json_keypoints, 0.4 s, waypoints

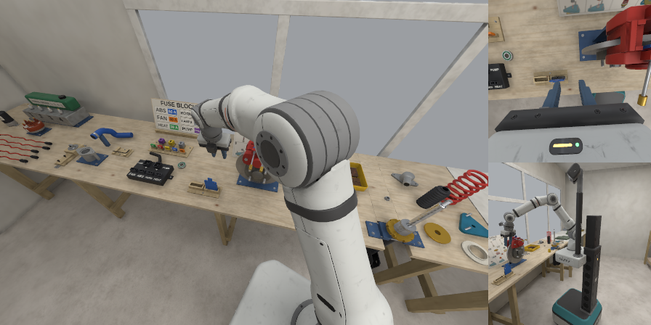R 371 534 264, 21 6 -98, 30 -95 0, 36. Base. Head 31 48. Camera -8 191 765, 58 34 -74, 51 -86 0
{"arm": {"points": [345.2, 526.1, 381.0, 362.2, 560.3, 263.9, 379.0, 507.4, 264.0]}, "base": [0.0, 0.0, 0.000], "head": [0.536, 0.831]}

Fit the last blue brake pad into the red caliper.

{"arm": {"points": [343.3, 584.3, 260.4, 327.4, 608.8, 140.7, 344.2, 555.9, 140.5]}, "base": [0.2, 0.0, 0.000]}
